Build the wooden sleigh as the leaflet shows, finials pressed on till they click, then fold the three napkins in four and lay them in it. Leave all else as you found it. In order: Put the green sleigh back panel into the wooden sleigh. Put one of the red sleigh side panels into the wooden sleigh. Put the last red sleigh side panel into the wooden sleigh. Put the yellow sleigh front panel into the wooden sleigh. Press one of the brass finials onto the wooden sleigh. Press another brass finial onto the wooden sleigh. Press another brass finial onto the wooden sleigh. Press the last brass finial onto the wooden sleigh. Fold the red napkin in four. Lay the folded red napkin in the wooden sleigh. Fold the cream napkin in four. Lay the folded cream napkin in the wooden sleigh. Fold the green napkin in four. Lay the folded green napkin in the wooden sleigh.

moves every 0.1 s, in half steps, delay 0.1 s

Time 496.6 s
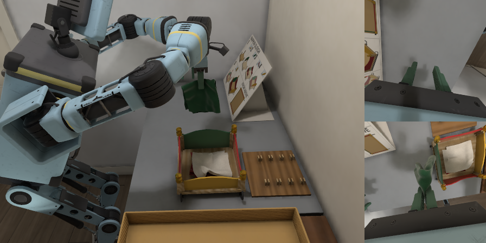C535 R506621477500600501499501400007e472579408 L494650557500600500400500502040e426595594

R502496458503500500500e495494459
R502498458
R502498455503500500500
R502502455503500500500
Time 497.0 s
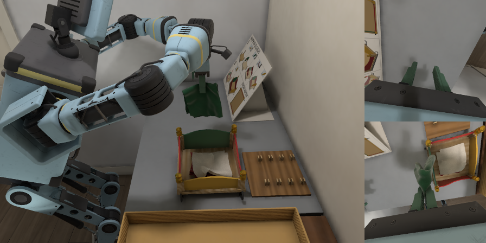C535 R507620468500600503499503400007e471579398 L494650557500600500400500502040e426595594

R502506458504500501500
R501508459504500501500
R501510459506500500500
R499514460507500498500
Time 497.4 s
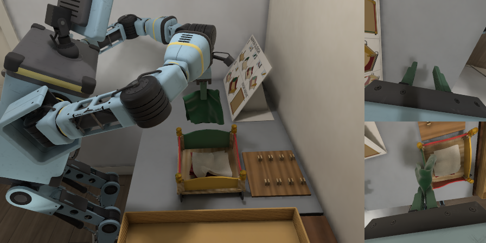C535 R507622459500600507499507400007e470582388 L494650557500600500400500502040e426595594

R499520463508500500500
R501526467510500501500
R501532473511500500500
R501532476511500500500
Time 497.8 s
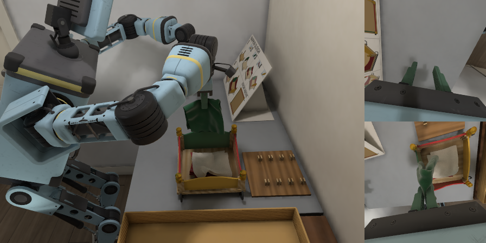C535 R507627452501599514499514401007e467587378 L494650557500600500400500502040e426595594

R500532480510500501500
R500526486508500500500
R500518489506500500500e490504479
R500508494503500500500e494502489
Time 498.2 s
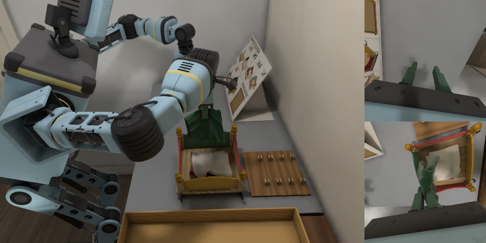C535 R507633448500598520499520402007e465590372 L494650557500600500400500502040e426595594

Re499502496
hold
hold
hold
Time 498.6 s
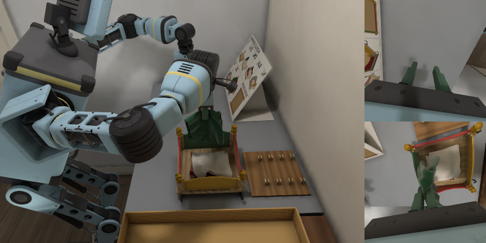C535 R507633448500598521499521402007e465591372 L494650557500600500400500502040e426594594

hold
hold
hold
hold
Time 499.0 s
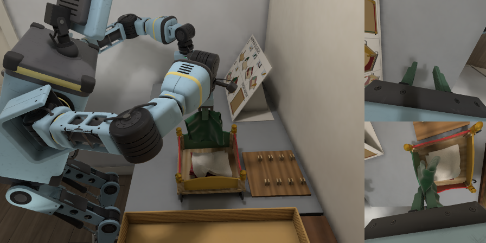C535 R507633448500598521499521402007e465591372 L494650557500600500400500502040e426594594

hold
R501504501503500500500
R501510504508500500500
R503518506513500501500
R506520506517502500500
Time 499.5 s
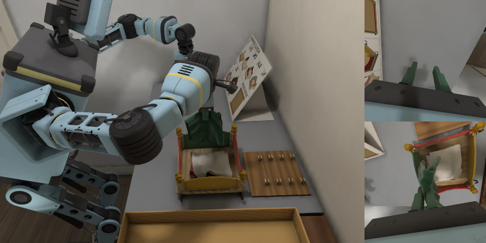C535 R507634449500597525499525403007e465593371 L494650557500600500400500502040e426594594

R507524507518502498500
R506524508520500500500
R503522511520500500500
R503516514520500500500
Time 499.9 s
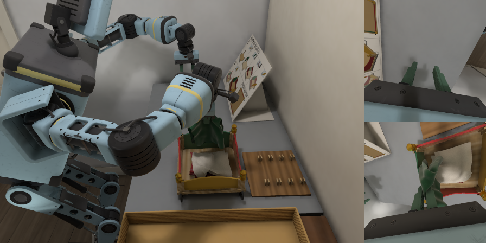C535 R509639450500593538499538407007e463598366 L494650557500600500400500502040e426594594

R500512517520500500500
R500512517520500500500
R499510513516500498500
R500506508510500498500
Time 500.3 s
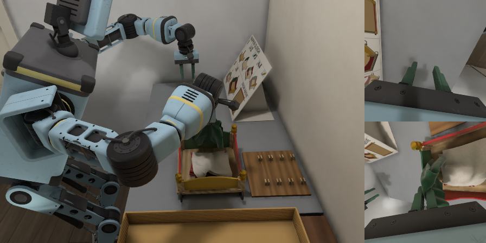C535 R509642454501586550499550414007e462603364 L494650557500600500400500502040e426594594

hold
hold
hold
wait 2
R500504500501500501500
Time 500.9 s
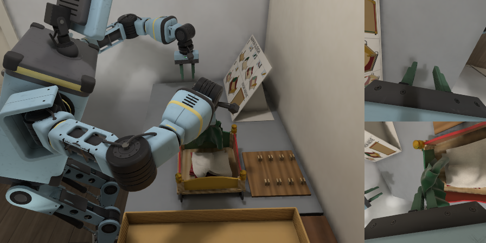C535 R509643454501585553499553415007e462603364 L494650557500600500400500502040e426594594

R501510501503500500500
R504518499506500500500
R503524494507500501500
R501520484507500501500
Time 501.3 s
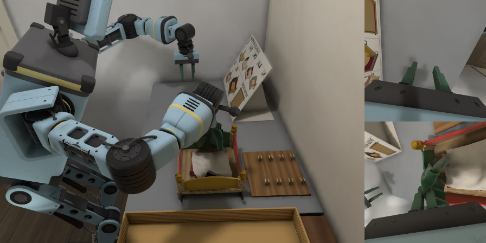C535 R509646454501583556499556417007e461606362 L494650557500600500400500502040e426594594

R500512477507500498500
R500506472507500498500
R500504472507500501500
R500504472507500501500
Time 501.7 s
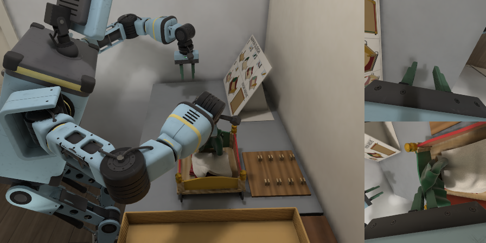C535 R509648448501580560499560420007e457608358 L494650557500600500400500502040e426594594

R500504472506500500500e480502478
R498508470504500499500e481498479
R498510470503500500500
R500512472503500500500
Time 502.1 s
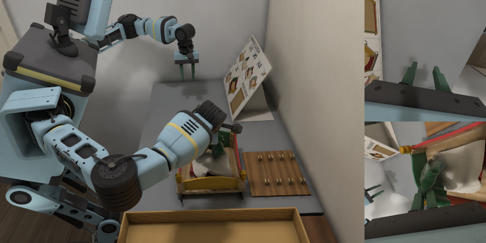C535 R509650442501578563499563422005e453609353 L494650557500600500400500502040e426595594

R501510473503500500495
R498514473503500500500
R498516473503500500500
R498518476503500500500
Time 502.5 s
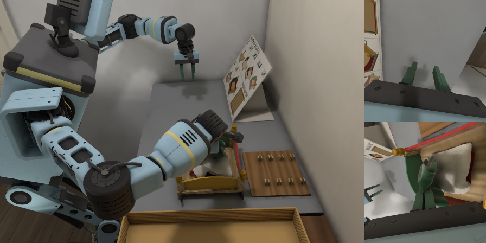C535 R509653436501576565499565424003e450610350 L494650557500600500400500502040e426594594

R501518476503500500500
R500520477503500500500
R500520477503500500500
R500522477503500500500
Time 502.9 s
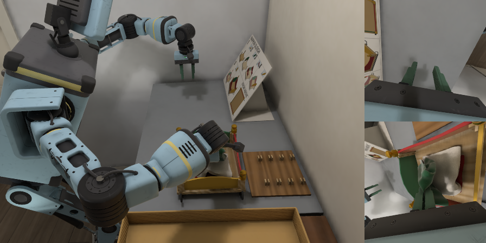C535 R509657431501575566499566425003e447612348 L494650557500600500400500502040e426595594

R500524480
R498526482
R500526483
R500526486
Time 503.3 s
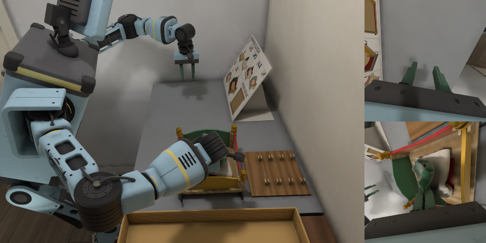C535 R509662427501574567499567426003e445614346 L494650557500600500400500502040e426595594

R498524487
R500518489
R500512492
R500506497
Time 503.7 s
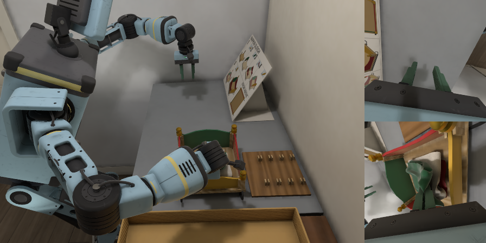C535 R509666425501574567499567426003e444615346 L494650557500600500400500502040e426595594

hold
hold
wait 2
R500500500501500501521
hold
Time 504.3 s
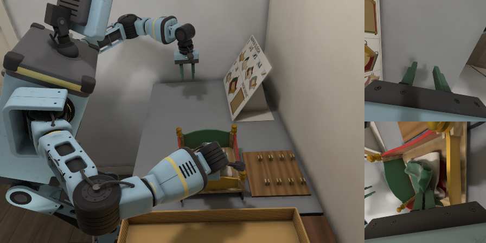C535 R509666425501574567499567426007e444615346 L494650557500600500400500502040e426594594

hold
hold
R500496497
R500490492
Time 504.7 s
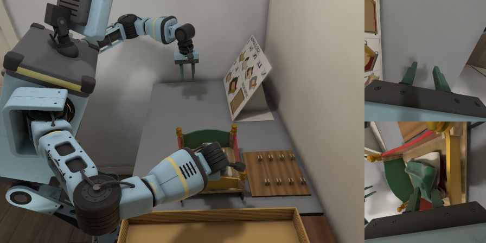C535 R509666425501574567498567426024e444615346 L494650557500600500400500502040e426595594

R498480482
R498470473
R500462469497500500504
R500456472492500500500
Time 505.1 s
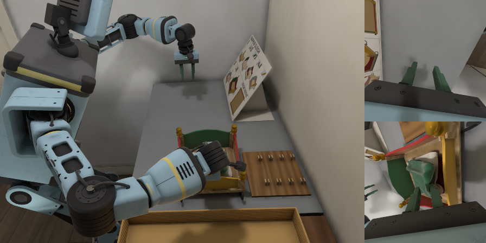C535 R509660420501575567498567425028e442613344 L494650557500600500400500502040e426595594

R497456483483500500506
R496458496472500500500
R496460507466500500506e527466518
R496462513465500502500e534466525
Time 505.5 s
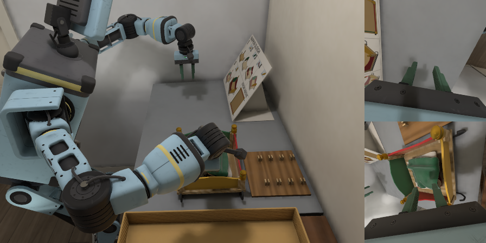C535 R508651418501585552498552415040e444608345 L494650557500600500400500502040e426595594

R495464520465500502507
R493470530466498500500
R493474535466498500506
R493478538466500500500
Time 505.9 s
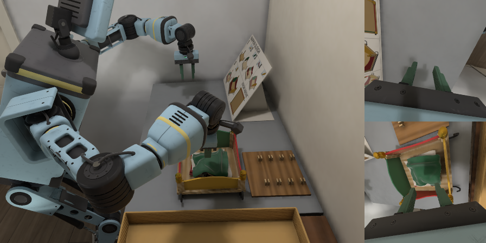C535 R506644424500596529499529404053e453602353 L494650557500600500400500502040e426595594

R495478540466500500505
R495478540467500499500
R496480533473500499500
R497486523480500500500
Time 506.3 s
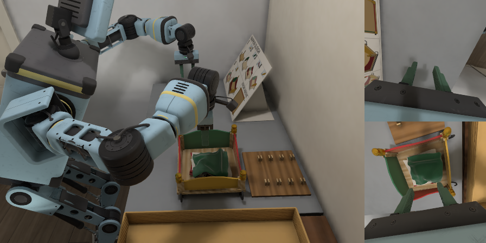C535 R505640432501600506498506400058e462596365 L494650557500600500400500502040e426595594

R497492514487500502500
hold
R500498500500500500503
hold
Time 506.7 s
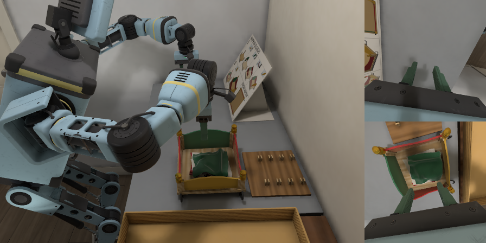C535 R505639433500600500498500400061e464594368 L494650557500600500400500502040e426595594

hold
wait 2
R501510499
R504520496
R508534491
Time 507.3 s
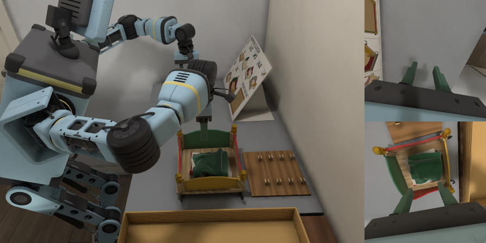C535 R505640433500600500498500400061e464595368 L494650557500600500400500502040e426595594

R510542490
R510550487
R510552487
R510552490499500501500e499514496
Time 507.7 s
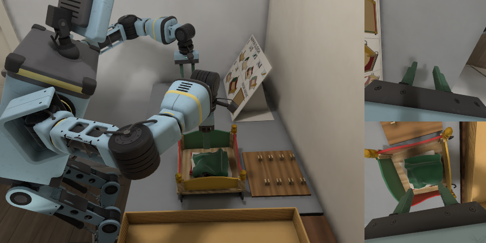C535 R507649431500600500498500400061e463600366 L494650557500600500400500502040e426595594

R508552491
R506552494
R503550494
R501536499
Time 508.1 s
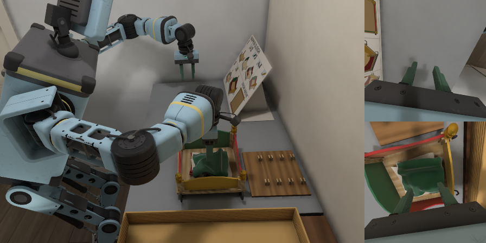C535 R509661429499600500498500400061e464604366 L494650557500600500400500502040e426595594

R500524500
R500512500
R500504500
hold
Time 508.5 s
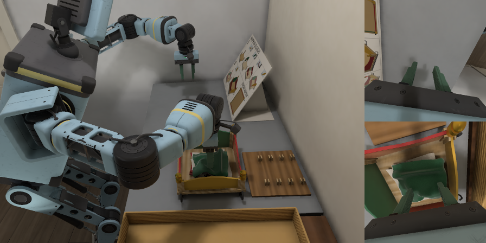C535 R509665429499600500498500400061e464605366 L494650557500600500400500502040e426595594

hold
R500500500
R500504500
R500510500
R500512500
R500512500
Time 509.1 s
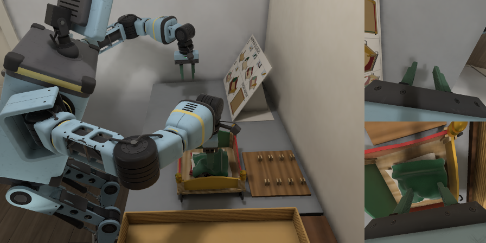C535 R509666429499600500498500400061e464606366 L494650557500600500400500502040e426595594

R500512500
R500512500
R500512500
R500512500
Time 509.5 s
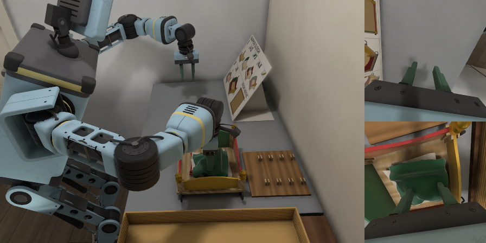C535 R509669429499600500498500400061e464607367 L494650557500600500400500502040e426595594

R500510500500500500497
R500510500500500500509
R500512500
R500512500
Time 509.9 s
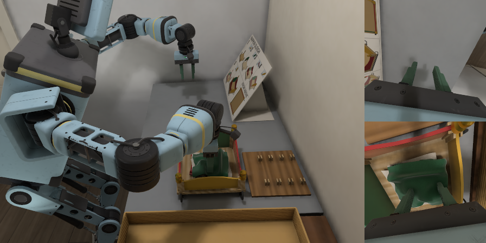C535 R509671429499600500498500400060e464608367 L494650557500600500400500502040e426595594

R500512500
R500512500
R500512500
R500510500
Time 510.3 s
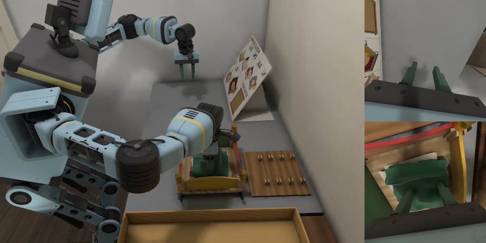C535 R509674429499600500498500400060e464609367 L494650557500600500400500502040e426595594

R500506500
hold
hold
R500490500 L500500500500500500507
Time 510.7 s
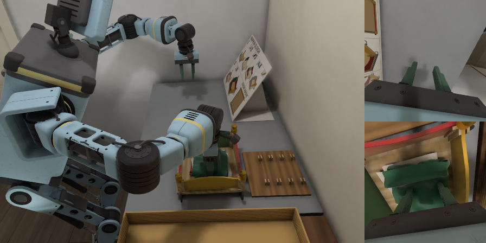C535 R509675429499600500498500400060e464610367 L494650557500600500400500502040e426595594

R500476500 L500500500500500500513
R500460500
R500448500 L500500500500500500506
R500440500e499470499
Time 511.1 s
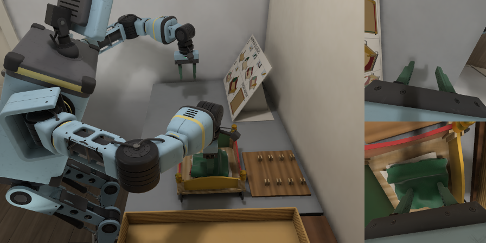C535 R509669429500600500498500400060e464607366 L494650557500600500400500502058e426595594

R500436500501500499507e497468497 L500500500500500500507
R497436503e497472497
R493436504500500500518e499474501 L500500500500500500506
R490436507
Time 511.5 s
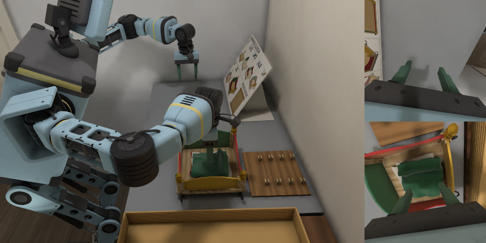C535 R508655429500600501498501400074e463601366 L494650557500600500400500502071e426595594

R490436510500500500512 L501498501500500500506
R485442510
R483438512500500500512 L500500500500500500507
R480440512
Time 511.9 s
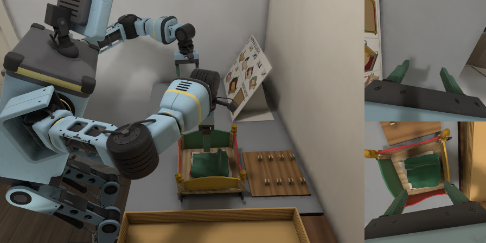C535 R506642431500600500498500400097e463595367 L494650557500600500400500502084e426595594

R479442513500498500507 L500498500500500500506
R475444514 L500500500
R469446515e497468509 L500500500500500500506
R461452515
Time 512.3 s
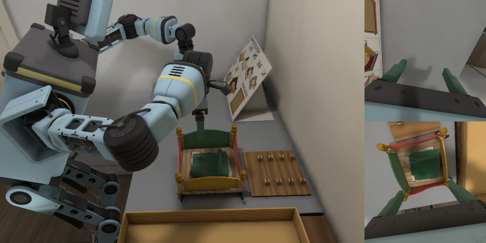C535 R501629434501600500499500400109e462590368 L494650557500600500400500502096e427595594

R458456515 L500500500500500500507
R456460516
R458464515 L500500500500500500506
R468472513
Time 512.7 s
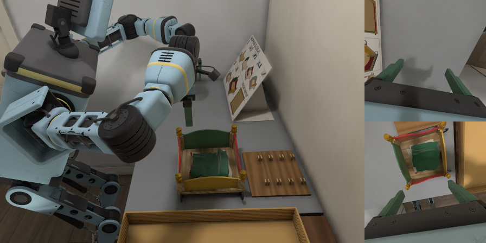C535 R491620437501600500499500400109e461585368 L494650557500600500400500502109e427595594

R479480507
R489492503
R496498501
hold
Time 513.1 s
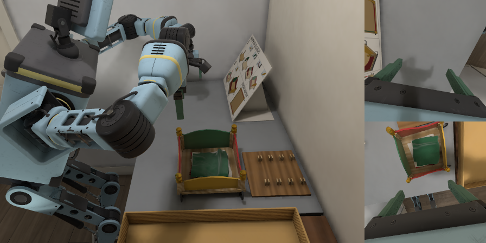C535 R487617439500600500499500400109e461584369 L494650557500600500400500502110e426595594

hold
hold
hold
hold
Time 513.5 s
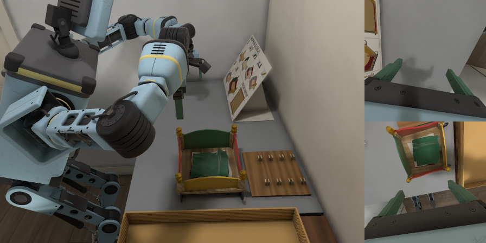C535 R487617439500600500499500400109e461584369 L494650557500600500400500502110e426595594

hold
hold
hold
hold
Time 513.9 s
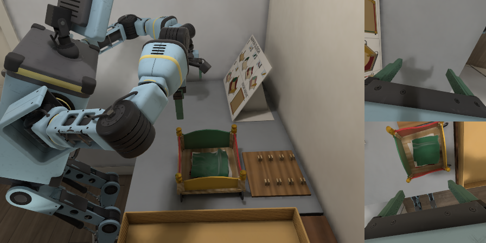C535 R487617439500600500499500400109e461584369 L494650557500600500400500502110e426595594

done
